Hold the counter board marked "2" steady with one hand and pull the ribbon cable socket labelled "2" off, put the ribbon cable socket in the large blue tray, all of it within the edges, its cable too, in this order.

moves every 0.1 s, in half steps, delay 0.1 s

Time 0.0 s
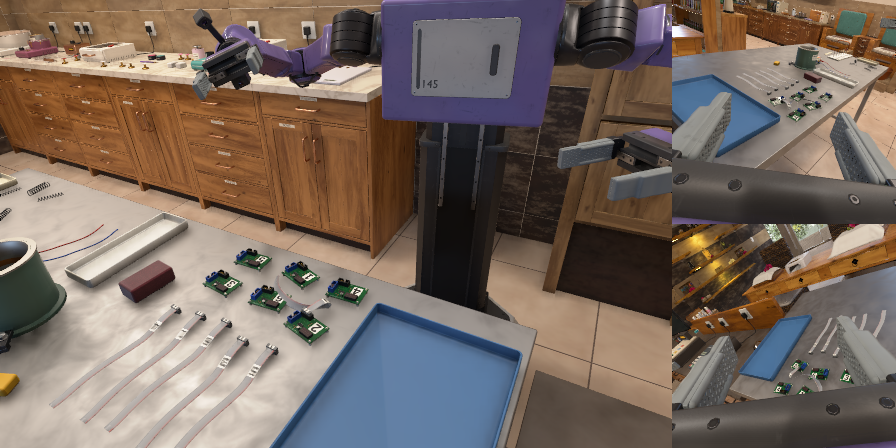C532 R453541436508507401406533495094e478563566 L579565374401507488488504599094e694550438

hold
R500504500 L500504500
R500516500e500516500 L500516500e500516500
R500532500e500532500 L500532500e500534500
R500548500e500548500 L500548500e500546500
R500560500e503554501 L500560500e499550498
R500562500e503556501 L500560500e499552498
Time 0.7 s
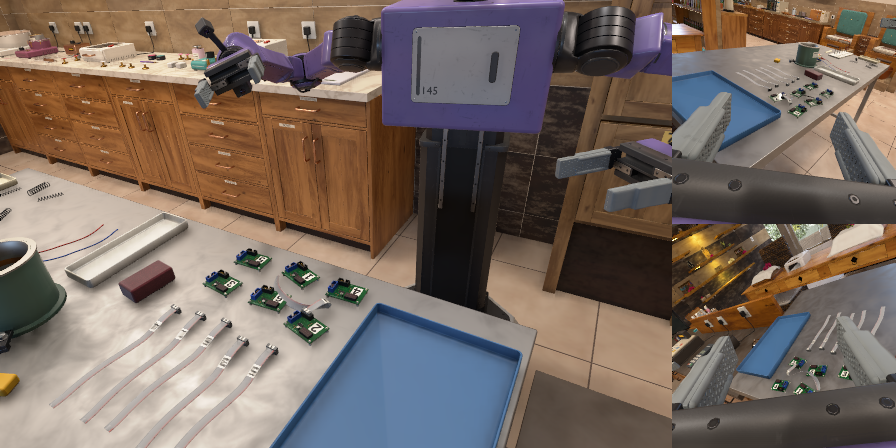C532 R453547436508507401406533495094e479570566 L579572374401507488488504599094e694557438

R500558500e503556501 L500558500e499554498
R500552500e500552500 L500552500e500552500
R500550500e500552500 L500552500e500552500
R500550500e500552500 L500552500e500552500
R500550500e500550500 L500550500e500552500
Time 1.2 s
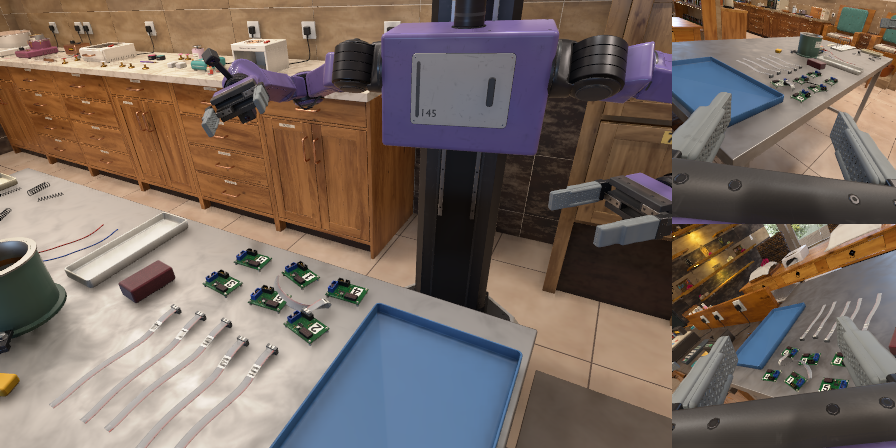C532 R453560436508507401406533495094e479582566 L580585374401507488488504599094e694569438

R500546500e500548500 L500546500e500550500
R500536500e496542500 L500534500e501546502
R500520500e495528499 L500520500e501532502
hold
hold
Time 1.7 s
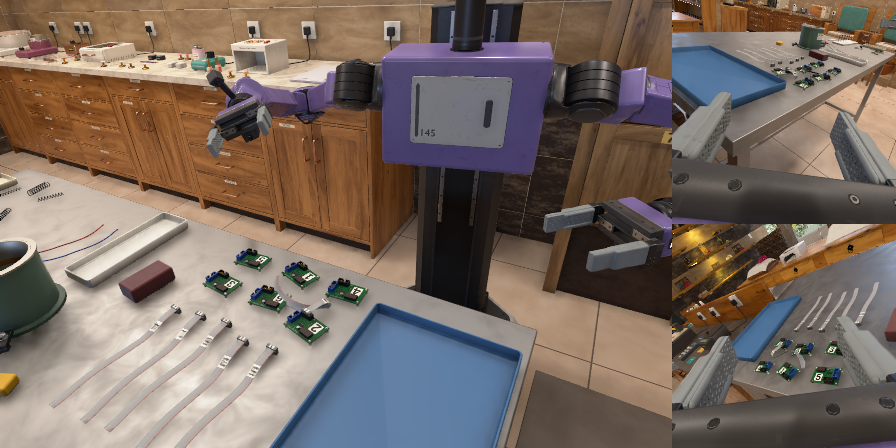C532 R453568436507507401406533495094e478590565 L579593374401507488488504599094e694578438

hold
hold
R503508489507496500496 L485502498500502493496
R508518474515492502500 L465502493501504483500
R512530458526490505500 L439504488502506473500
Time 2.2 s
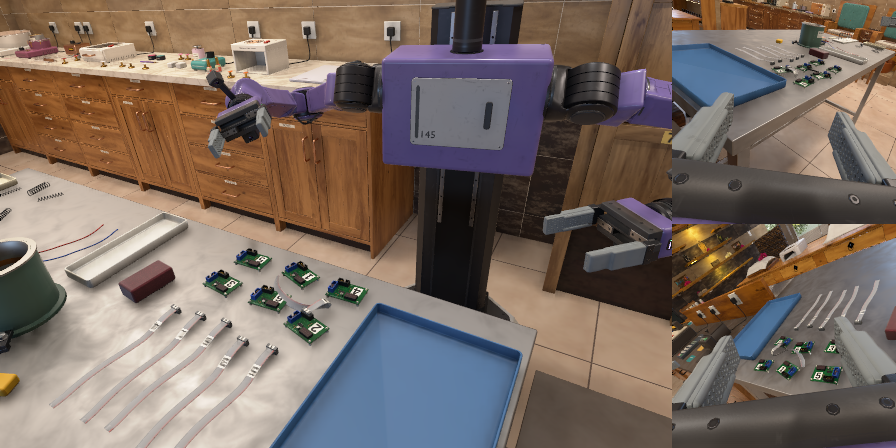C532 R454570435510511401406533495090e475588565 L577593373401511489489504599090e694574435

R515538447534488505500 L421508485503506463494
R516542441536488506500 L408510483503506458500
R518542440537488508496 L400510481505508457500
R519542438537490508500 L392510479503508458500
R517542436538492510500 L385510476503508458493
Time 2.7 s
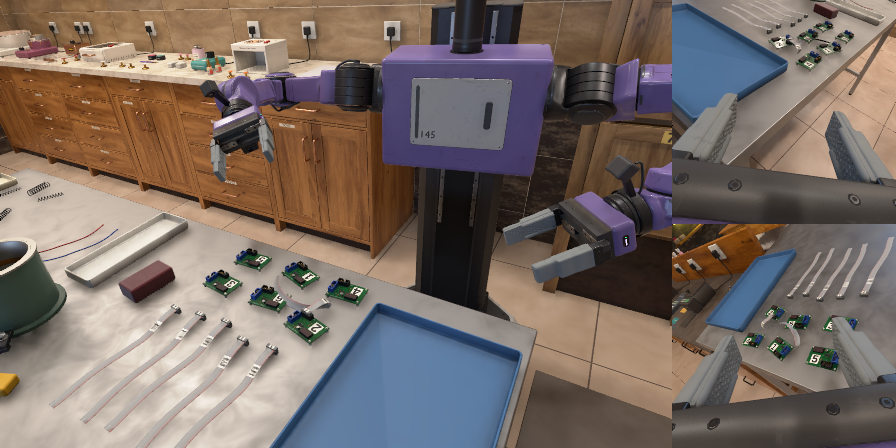C532 R458579422517538409405529494086e457573554 L557595369409540496497503600084e677548411

R519542430539496511500 L381512476503506463500
R521542427538498512495 L380512474502506468500e340422444
R524542420537500515500 L378512475502506473500e344450458
R528544415535502516500 L378512475501506478493
R533544410532506518500 L378512475501504483500
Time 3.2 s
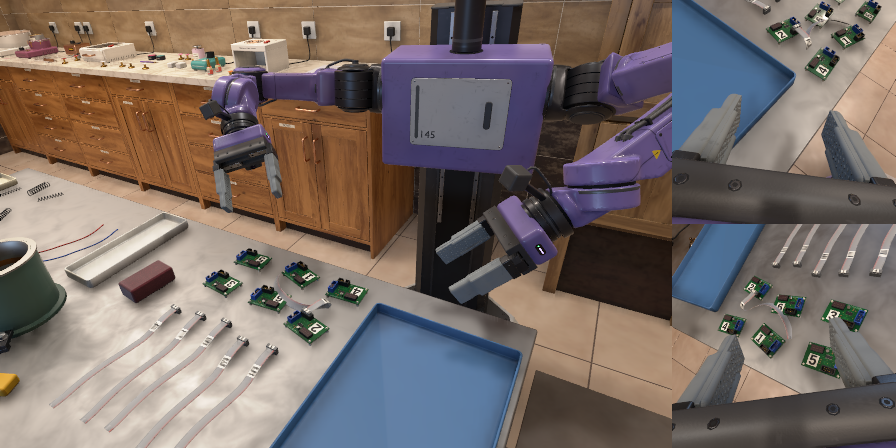C532 R463589404514565425402521499081e442565528 L529597364421562502503501600070e641531399

R537540406528508520495 L378514475500504488500
R543536404524510521500 L375514475
R547534404519512519500 L377516474500502500496
R549530410513512518500 L381516476500500504500
R548526420507512515500e522490382 L389516478501500509500
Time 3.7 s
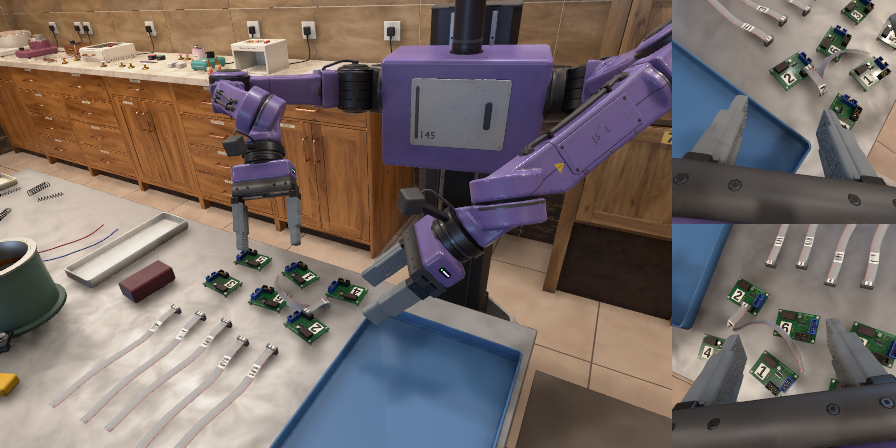C532 R472597383499578438401506509076e440560494 L501601358424565505506500600066e612537396

R539518437503510512500 L410512482501500509500
R528512457501508509500 L438510486500500507500
R514506477 L467504492
L488502496499498503500
hold
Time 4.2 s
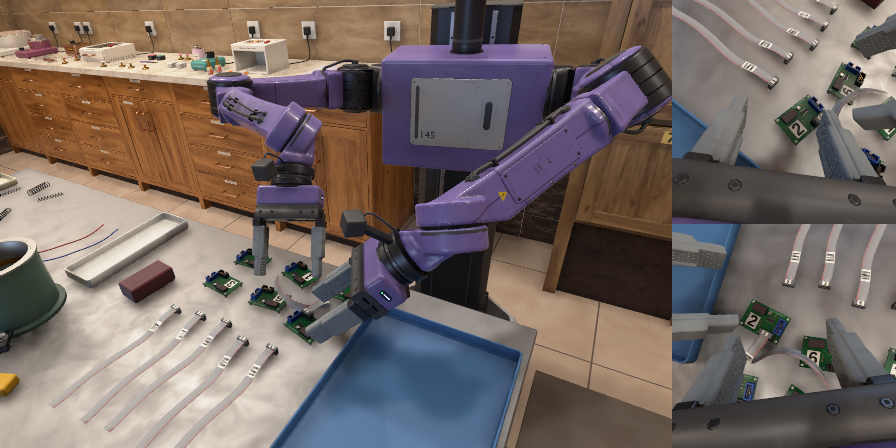C532 R478600373491579439401500515076e444559481 L488603356422562505506500600066e600546396

L500500500
hold
R500500500502500499495 L498500501499502503485
R504502500507504496500 L493506504499504510500
R506506499515508493492 L489514509500508519469
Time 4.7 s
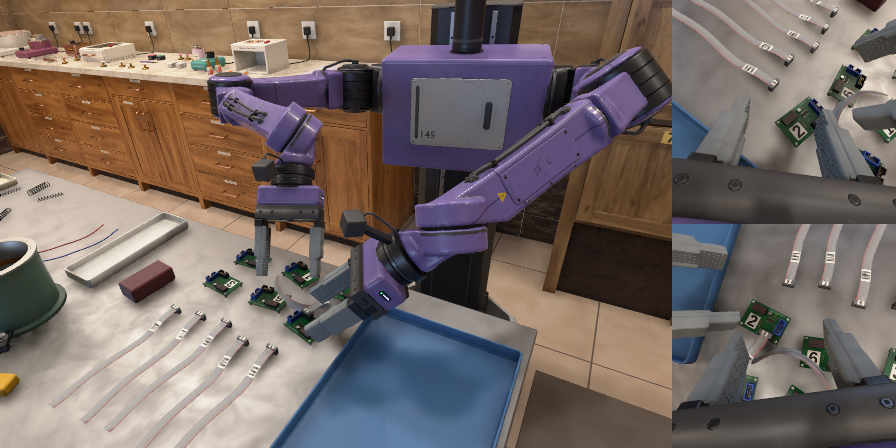C532 R478600374491580440401501515071e444559480 L487603356420560505507500600051e600547395

R509510495523512491500 L484522512500512528500
R509512495529514490493 L482526513501516532494
R510512494532516488500 L484528512500512528500
R510510497532518488492 L486528508500508519500
R510508497532518488500 L490528506
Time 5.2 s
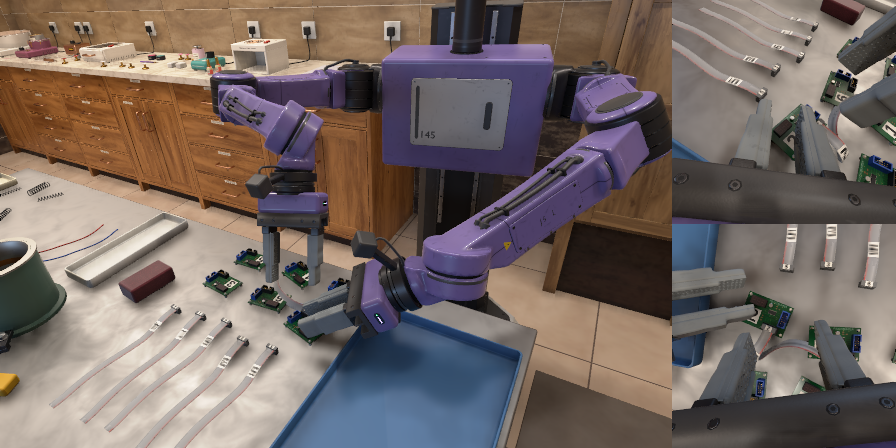C532 R480603372493591460404504527048e449556471 L484609359411544513516502599025e603561392

R511510498532516488492 L491526505
R512510497531516486500 L494520501
R512510497531516486492 L497512502
R512508497531518486500 L500506500
R512508497532518488492 L502506499500500500492
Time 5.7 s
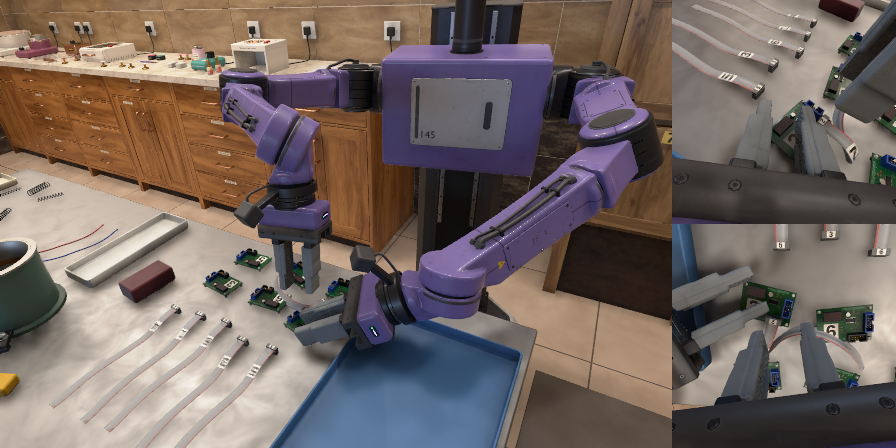C532 R483605372499599484409506541032e456553460 L483612359410542514516503599025e601565392

R511510496532516488500 L502508499
R509512495531514489500 L500510500501500497500
R507518491521510492500 L501514502
R504526488511506496500 L501518502
R502530487 L501520502
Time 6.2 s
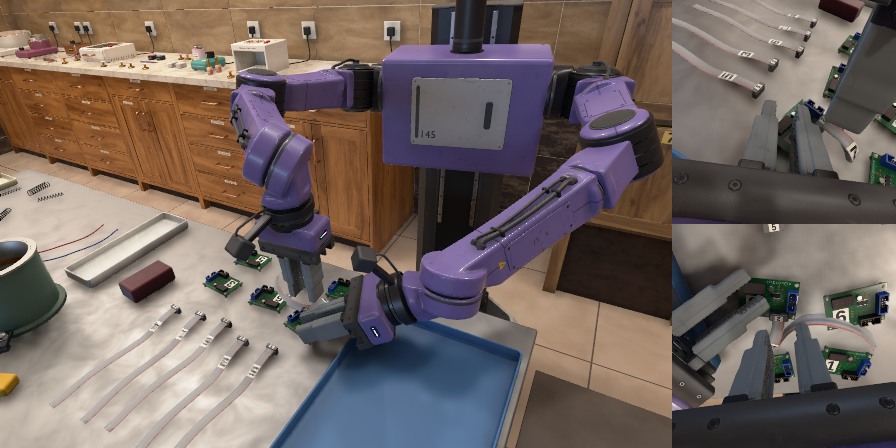C532 R485608371506600504414503550024e466554451 L483612359410542514516502599017e601565392

R498530489502502499500 L501522502500502496495
R499526494 L501526502
R498524497 L501528502
hold
hold
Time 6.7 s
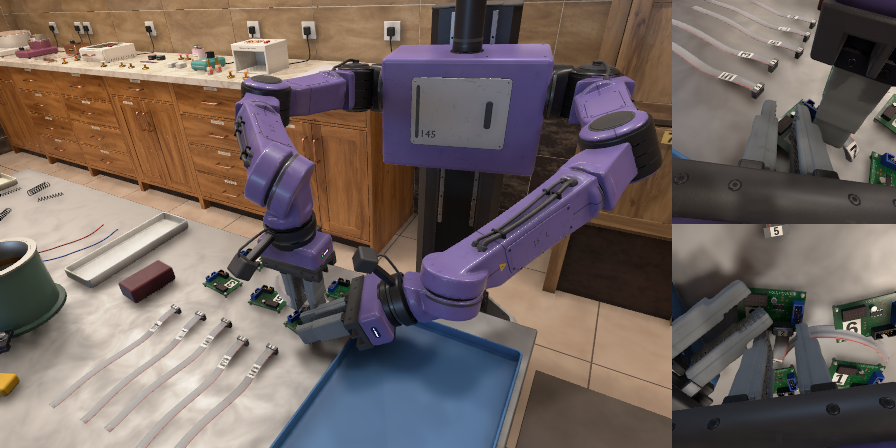C532 R485613370506600504414503551024e466557450 L483612359410541514516503599017e601566392

hold
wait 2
R497506495500500500476
hold
hold
R498506497
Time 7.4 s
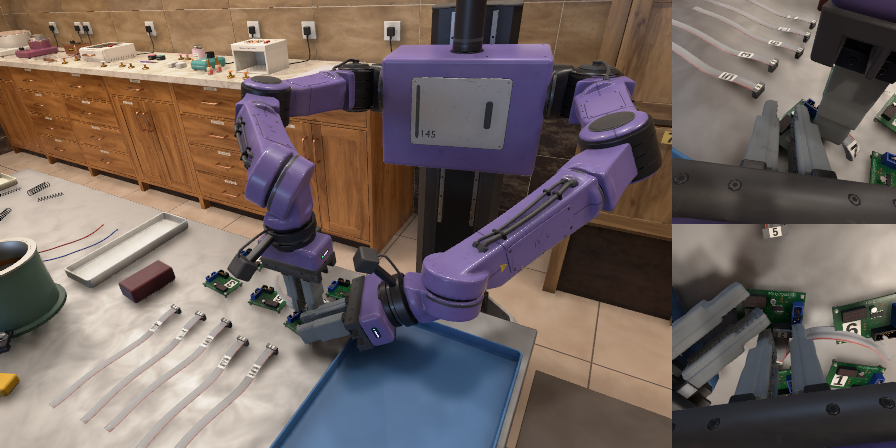C532 R485613370506600504414503551017e466557450 L483612359410541514516503599015e601566392

L501528502500500493500
hold
R498502497
R498498497
R498492497
R499488498
R499482498
R502478499
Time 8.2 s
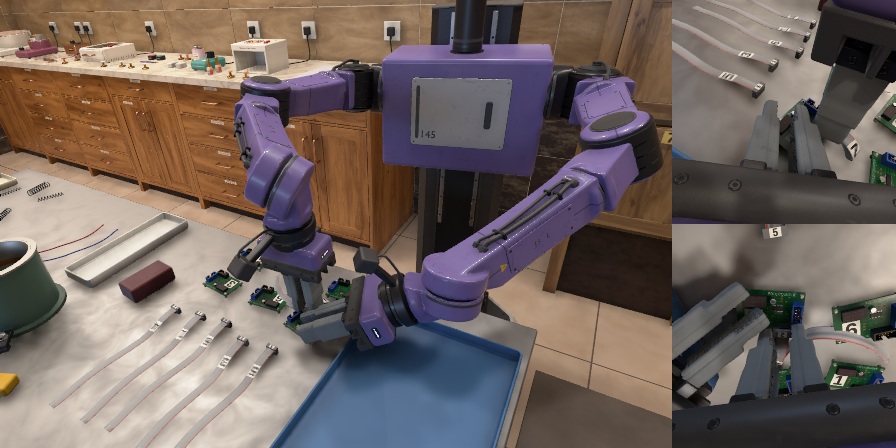C532 R485613370506600504414503551017e466556450 L483612359410541514516502599015e602566392

R502478499
R502486499
R499492498
R497494499
R497494499
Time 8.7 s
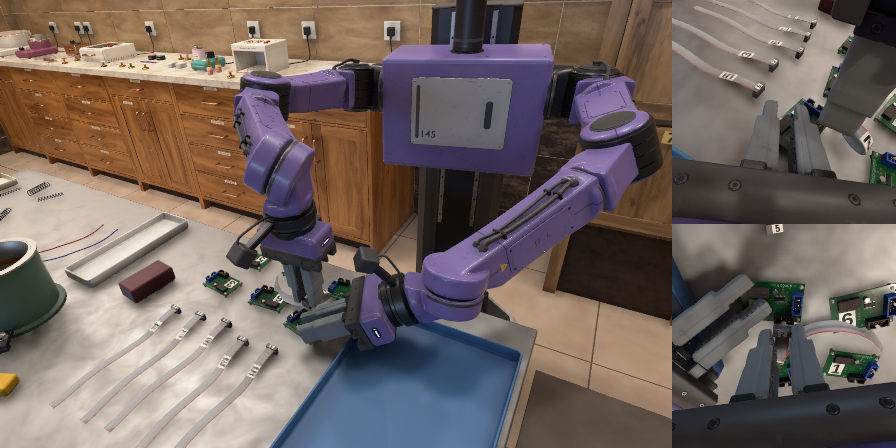C532 R485608370506600504414503551017e466554450 L483612359410541514516503599015e602566392

hold
hold
hold
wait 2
R497506495
R496508493
